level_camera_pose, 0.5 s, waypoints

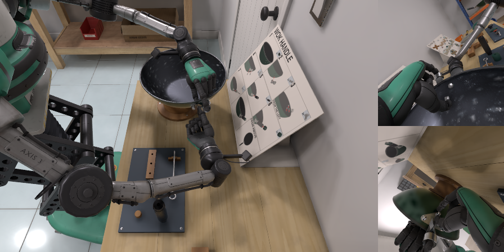R 30 535 493, -20 -56 80, -19 83 53, 4, tips 14 34 124, 18 61 126, 7 45 69, -10 42 61, -22 40 55. L 33 502 490, 19 87 -46, -32 50 80, 44, tips 15 -9 125, 15 -92 125, 6 -45 63, -10 -43 56, -22 -42 51. Base. Camera 646, -1 78 62, 100 1 0
R507634373480444580481583553004t500500500i500500500m500500500r500500500l500500500 L508626372519587454468550580044t500500500i500500500m500500500r500500500l500500500 B500500500

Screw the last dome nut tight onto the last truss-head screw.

R507634373480445581481583552000t500515498i503483497m500500499r500500499 L508626372519586453468550580029t501483498i501514501m500501500l501501500 B500501500
